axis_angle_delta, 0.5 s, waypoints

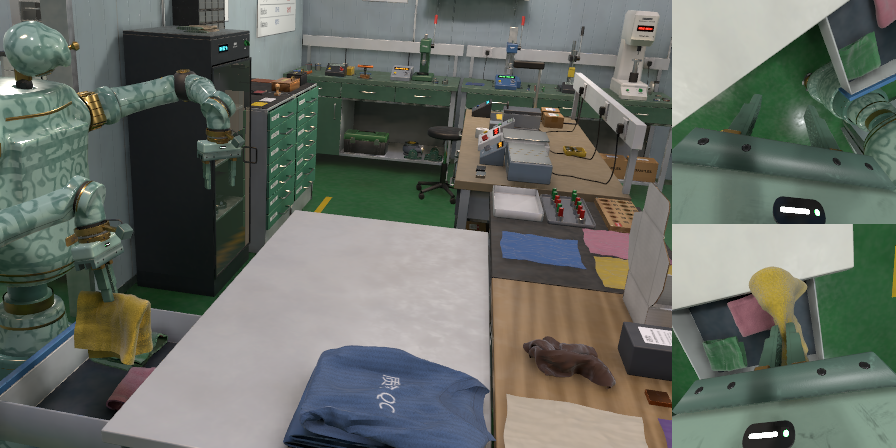R 423 -289 976, 24 -6 -97, 1 -100 7, 8. L 450 257 1071, 1 0 -100, -71 -71 -1, 60. Base. Camera 1112 -1409 1599, -18 92 -34, 98 21 5

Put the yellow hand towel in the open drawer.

right position: 0.0 0.0 0.1; rotation: -0.54 -0.73 0.42 0.1; gripper: 0.5
left position: 0.0 0.0 0.9
base: 0.0 0.0 0.0
